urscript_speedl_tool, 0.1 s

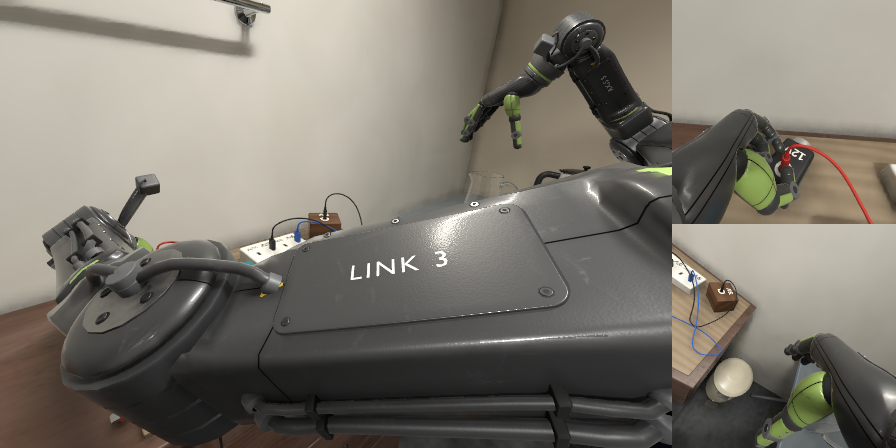R 351 64 707, 0 100 0, -67 0 74, 96, tips 15 -12 123, 21 106 124, 4 106 125, -13 107 122, -28 104 102. L -323 306 510, 29 76 58, 88 3 -47, 9, tips 18 -29 107, 18 -63 108, 6 -44 67, -10 -41 60, -22 -40 54. Base. Camera 378, 2 38 93, 100 -5 0

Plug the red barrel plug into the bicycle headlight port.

speedl(in_tool([0.000, 0.000, 0.000, 0.00, 0.00, 0.00]), a=5) # right
rq_move(0) # right
set_thumb([0.000, 0.000, 0.000]) # right
set_index([0.000, 0.000, 0.000]) # right
set_middle([0.000, 0.000, 0.000]) # right
set_ring([0.000, 0.000, 0.000]) # right
set_little([0.000, 0.000, 0.000]) # right
speedl(in_tool([0.044, 0.007, -0.027, 0.00, 0.00, 0.00]), a=5) # left
rq_move(252) # left
set_thumb([0.000, 0.000, 0.000]) # left
set_index([0.000, -0.018, -0.005]) # left
set_middle([0.000, 0.000, 0.000]) # left
set_ring([0.000, 0.000, 0.000]) # left
set_little([0.000, 0.000, 0.000]) # left
set_base([0.000, 0.000, 0.00])
